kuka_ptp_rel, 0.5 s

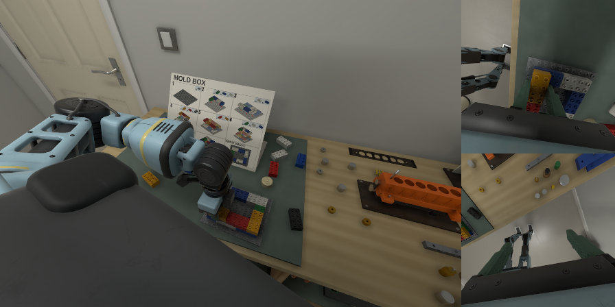R joints 129 68 -87 119 -70 106 -126, 368 -330 332, 0 0 -100, 0 -100 0, 110. L joints 90 55 -95 132 71 -83 -1, 329 219 61, 0 1 -100, 98 19 0, 30. Torso joints 481. Base. Head 33 45. Camera 128 44 565, 59 38 -71, 54 -84 0

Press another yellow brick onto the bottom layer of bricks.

R: PTP_REL {A1 -0.04, A2 -0.14, A3 -0.04, A4 -0.18, A5 -0.05, A6 -0.01, A7 -0.05}
L: PTP_REL {A1 -1.51, A2 -0.03, A3 -0.71, A4 -0.78, A5 -2.03, A6 1.55, A7 -0.80}
L: GRIP(0.4)
